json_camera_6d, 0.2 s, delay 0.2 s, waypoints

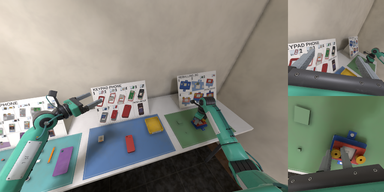R 409 200 805, 1 77 64, 73 -43 52, 24. L -270 9 559, 63 -43 65, 78 28 -57, 110. Base. Camera 1524, 0 -78 -63
{"right": {"position": [0.409, 0.200, 0.805], "rotation": [-0.679, -0.463, 0.569, 0.734, -0.435, 0.522], "gripper": 0.024}, "left": {"position": [-0.270, 0.009, 0.559], "rotation": [-0.063, -0.860, -0.507, 0.775, 0.277, -0.567], "gripper": 0.110}, "base": [0.000, 0.000, 0.000]}

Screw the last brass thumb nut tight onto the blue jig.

{"right": {"position": [0.405, 0.204, 0.802], "rotation": [-0.807, -0.365, 0.465, 0.591, -0.504, 0.630], "gripper": 0.033}, "left": {"position": [-0.270, 0.009, 0.559], "rotation": [-0.063, -0.859, -0.508, 0.775, 0.278, -0.567], "gripper": 0.110}, "base": [0.000, 0.000, -0.001]}
